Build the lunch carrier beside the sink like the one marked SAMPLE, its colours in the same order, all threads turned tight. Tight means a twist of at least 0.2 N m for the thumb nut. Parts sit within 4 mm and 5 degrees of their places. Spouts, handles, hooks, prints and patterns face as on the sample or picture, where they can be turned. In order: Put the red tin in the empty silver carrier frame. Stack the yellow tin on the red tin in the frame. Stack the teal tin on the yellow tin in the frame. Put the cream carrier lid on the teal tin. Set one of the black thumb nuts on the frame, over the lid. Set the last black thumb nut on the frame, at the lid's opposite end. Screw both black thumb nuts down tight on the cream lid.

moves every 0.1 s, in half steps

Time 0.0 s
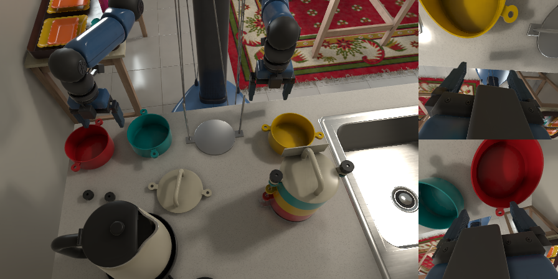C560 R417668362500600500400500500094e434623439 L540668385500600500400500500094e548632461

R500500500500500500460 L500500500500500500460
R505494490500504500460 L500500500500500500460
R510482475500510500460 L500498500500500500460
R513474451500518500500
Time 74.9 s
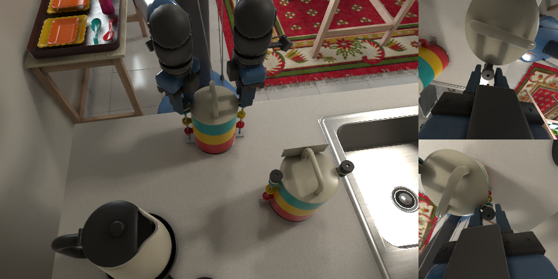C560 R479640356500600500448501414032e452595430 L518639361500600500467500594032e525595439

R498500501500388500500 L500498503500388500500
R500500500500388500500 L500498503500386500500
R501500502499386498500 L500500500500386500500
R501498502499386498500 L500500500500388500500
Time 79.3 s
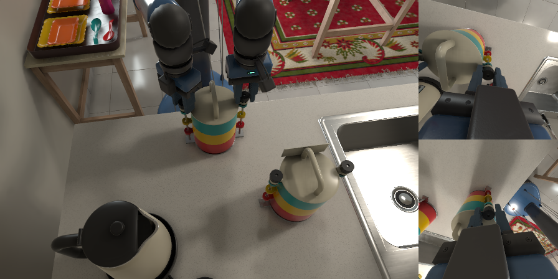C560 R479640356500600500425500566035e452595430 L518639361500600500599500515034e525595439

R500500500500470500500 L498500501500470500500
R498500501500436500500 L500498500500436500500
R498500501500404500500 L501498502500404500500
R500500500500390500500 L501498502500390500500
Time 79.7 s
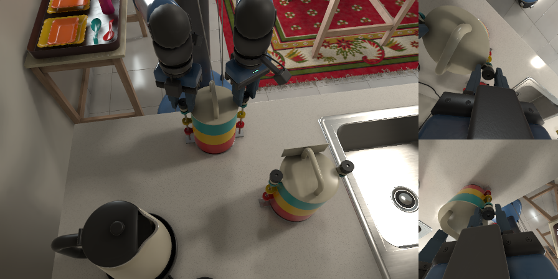C560 R479640356500600500401500516032e452596430 L518639361500600500576500565032e525595439

R501500502500388500500 L500500500500388500500
R501498502500388500500 L500500500500386500500
R498498501500386500500 L498498501500386500500
R498500501500386500500 L498498501500386500500
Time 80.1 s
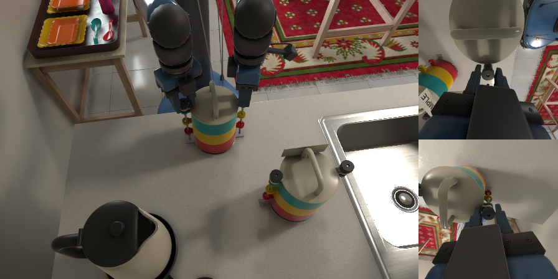C560 R479640356500600500424500436032e452595430 L517639361500600500499500600032e525595439

R500500500500386500500 L500500500500388500500
R500500500500386500500 L501500502500388500500
R500498500500386500500 L501498502500386500500
R500498503500388500500 L500500500500386500500
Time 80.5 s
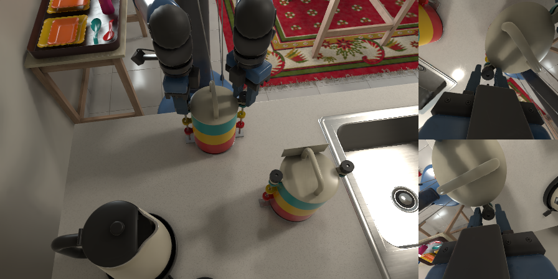C560 R479640356500600500500500400032e452595430 L518639361500600500423500564032e525596439

R501498502500388500500 L500500500500386500500
R500500500500386500500 L498498501500386500500
R500500500499386498500 L500498500500386500500
R498500501499386498500 L500500500500388500500
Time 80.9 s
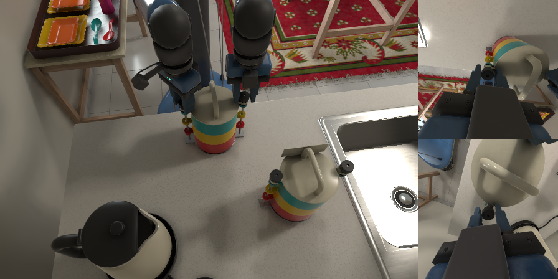C560 R479640356500600500576500435032e452595430 L517639361500600500401500483032e525595439

R498500501500386500500 L501500502500388500500
R500498500500388500500 L501498502500386500500
R501498502500394500500 L500498500500394500500
R501500502500434500500 L500500500500434500500
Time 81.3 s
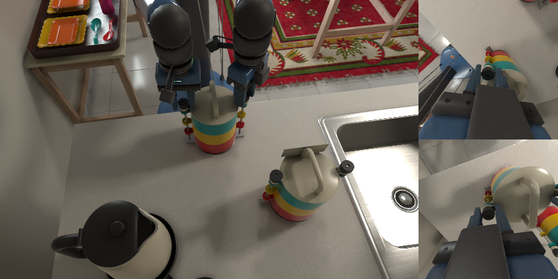C560 R479640356500600501600500509032e452595430 L518639361500600500442501418032e525595439

R500500500 L498500501
hold
R498498501499500498500 L498498501498500501500
hold
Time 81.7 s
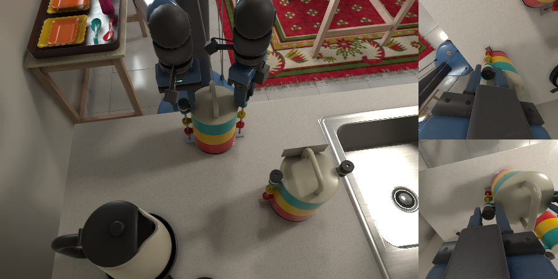C560 R479640356501600500599499512032e452595430 L517639361500600500446500416032e525595439

L501500502
hold
hold
R500500500500502500488 L500498500500502500488
R500500500500506500500 L500498500500506500500
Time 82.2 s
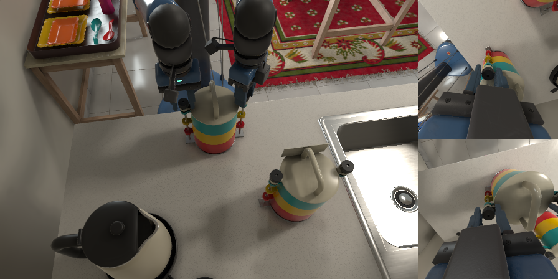C560 R479640356501600500599499512032e452596430 L518639361500600500446500416032e525596439

R500498500500514500500 L500498500500514500500
R500498500500528500500 L500500500500528500500
R500498500501564502500 L498500501500564500500
R500498500501596502493 L498500501500596500500
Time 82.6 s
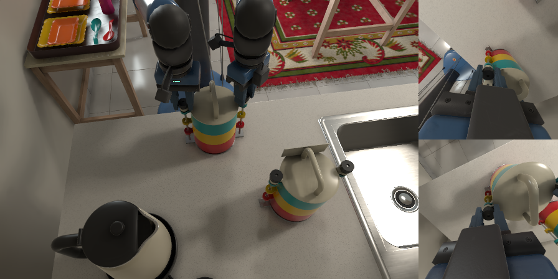C560 R479640356500600500599500485026e452595430 L518639361500600500425500434026e525595439

R500498500498610501504 L498500501500610500493
R500498500498614501500 L498500501500614500504
R500498500500614500500 L500500500500614500500
R500498500500612500500 L500500500500612500500
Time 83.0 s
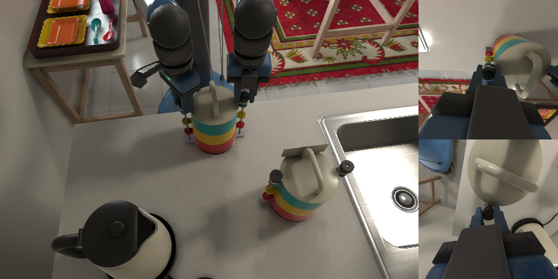C560 R479640356500600500554500416026e452595430 L518639361500600500401500513026e525595439

R501498502500612500500 L500500500500614500500
R501498502500614500500 L500500500500614500500
R500498500500614500500 L500500500500612500500
R498498501500614500500 L498500501500614500500
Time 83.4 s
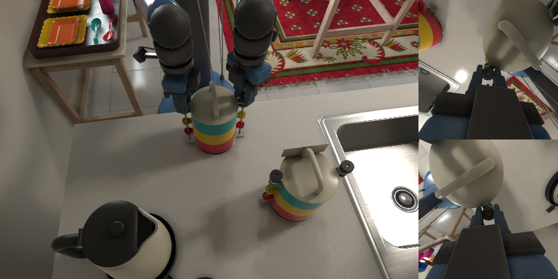C560 R479640356500600500471500404026e452596430 L518640361500600500445500583026e525595439

R498498501500614500500 L498500501500614500500
R500498500500614500500 L498500501500614500500
R500498500500614500500 L498500501500614500500
R501498502500612500500 L500500500500614500500
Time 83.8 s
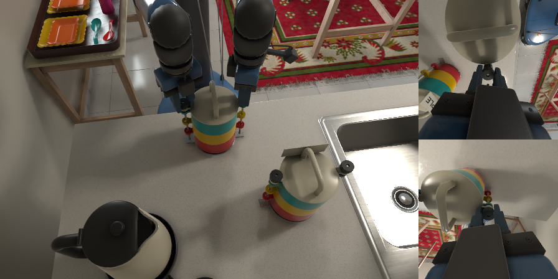C560 R479640356500600500408500461026e452596430 L518640361500600500528500596026e525595439

R501500502500612500500 L500500500500614500500
R501500502500614500500 L498500501500612500500
R500500500500614500500 L498500501500614500500
R500500500500606500500 L498500501500606500500
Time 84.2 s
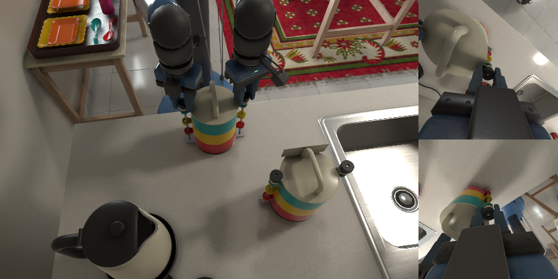C560 R479640356500600500410500544026e452595430 L518640361500600500591500541026e525595439

R500500500500566500500 L498500501500566500500
hold
hold
R500498500500500500500 L498500501500500500500
hold
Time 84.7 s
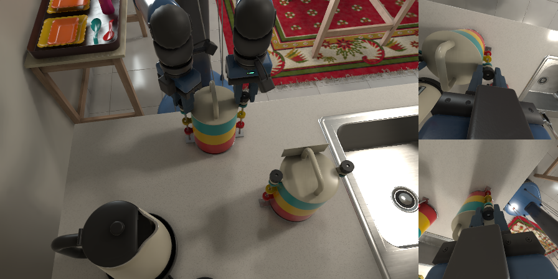C560 R479640356500600500427500568026e452595430 L518640361500600500599500512026e525595439

R501498502500500500510 L498500501500500500510
R501498502500498500506 L498500501500498500506
R501498502500494500500 L498500501500494500500
R500500500500484500500 L500500500500484500500
R498500501500470500500 L501498502500470500500
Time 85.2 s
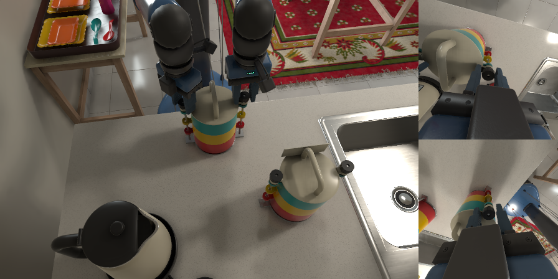C560 R479640356500600500423500564032e452595430 L517640361500600500598500518032e525595439

R498500501500438500500 L501498502500436500500
R500500500500404500500 L500500500500404500500
R500500500500390500500 L500500500500390500500
R500498500500388500500 L500498500500388500500
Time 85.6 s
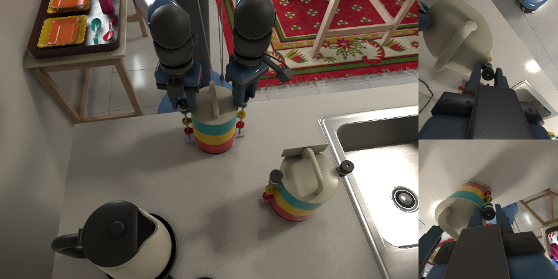C560 R479640356500600500400500506032e452595430 L517640361500600500568500573032e525595439

R498498501500386500500 L501498502500386500500
R498498501500386500500 L500500500500386500500
R501500502500386500500 L498500501500386500500
R501500502500386500500 L498498501500388500500
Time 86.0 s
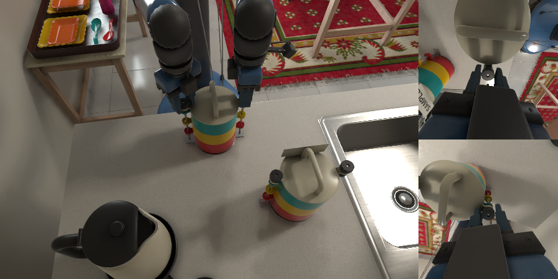C560 R479640356500600500431500427032e452596430 L517640361500600500488500599032e525595439

R500500500500388500500 L501500502500388500500
R500500500500388500500 L500500500500386500500
R500498500500386500500 L500498500500386500500
R500498500500386500500 L500498500500386500500
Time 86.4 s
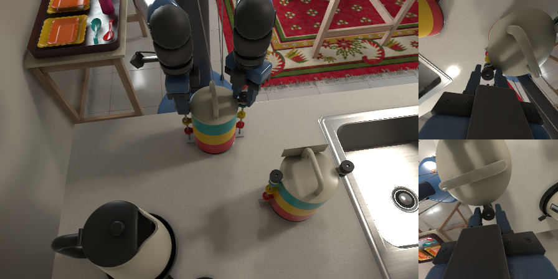C560 R479640356500600500511500401032e452595430 L517640361500600500417500556032e525595439

R498500501500386500500 L501500502500386500500
R498500501500388500500 L500500500500388500500
R500500500500388500500 L498498501500388500500
R501498502500386500500 L498498501500386500500
